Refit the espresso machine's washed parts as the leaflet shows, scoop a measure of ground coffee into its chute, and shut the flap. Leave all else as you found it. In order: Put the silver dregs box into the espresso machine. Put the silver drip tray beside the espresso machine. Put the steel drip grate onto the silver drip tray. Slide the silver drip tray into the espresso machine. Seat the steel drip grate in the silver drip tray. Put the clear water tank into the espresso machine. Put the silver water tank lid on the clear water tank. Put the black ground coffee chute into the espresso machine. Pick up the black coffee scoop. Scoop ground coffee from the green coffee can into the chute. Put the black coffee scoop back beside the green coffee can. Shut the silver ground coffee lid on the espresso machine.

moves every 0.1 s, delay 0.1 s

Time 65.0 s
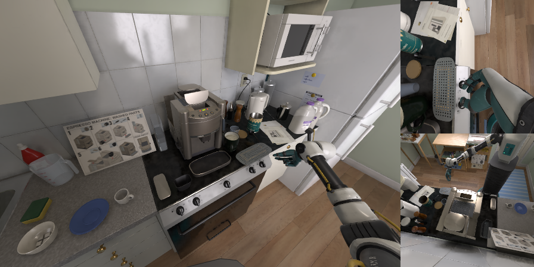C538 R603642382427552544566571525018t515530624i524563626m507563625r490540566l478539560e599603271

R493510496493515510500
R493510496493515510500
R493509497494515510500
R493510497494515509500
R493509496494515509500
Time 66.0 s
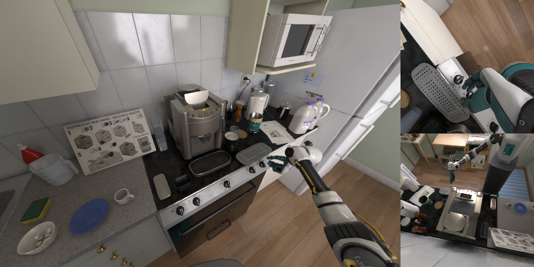C538 R597652382441543568539589478018t515530624i524563626m507563625r490540566l478539560e592610272

R493505498494515509500
R495503497496511506500
R498500497498506503500
R499500497
hold
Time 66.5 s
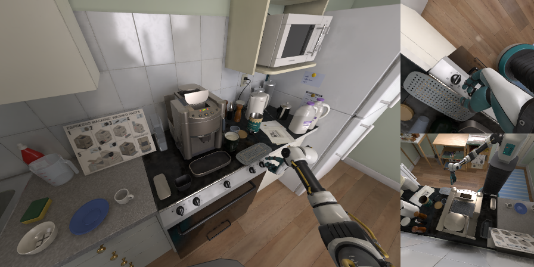C538 R595654383450542575524591465018t515530624i524563626m507563625r490540566l478539560e590611273

hold
hold
hold
R500498496
R501498495
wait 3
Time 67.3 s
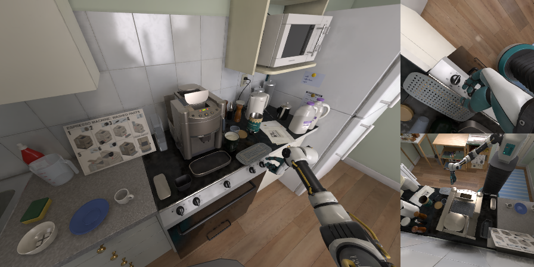C538 R596654382449542575524591465018t515530624i524563626m507563625r490540566l478539560e590611273

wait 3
R495505501498499498500
R491511505497499497500
R487514509497499498500
R489512510498499498500
R490510510
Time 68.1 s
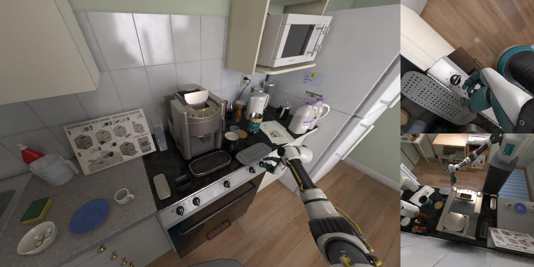C538 R593658385449546573526589463018t515530624i524564626m507563625r490540566l478539560e584613278

R490507509
R491504508
R493500508
R493499507
R493499506
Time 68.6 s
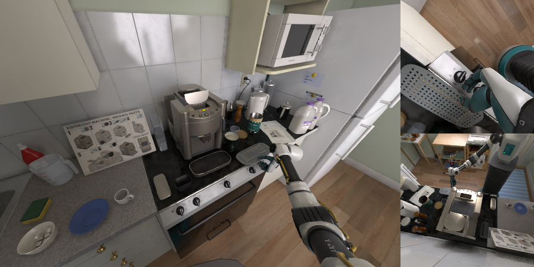C538 R589662391449547572527588462018t515530624i524563626m507563625r490540566l478539560e576613286

R493499506
R493498505
R495498502
hold
hold
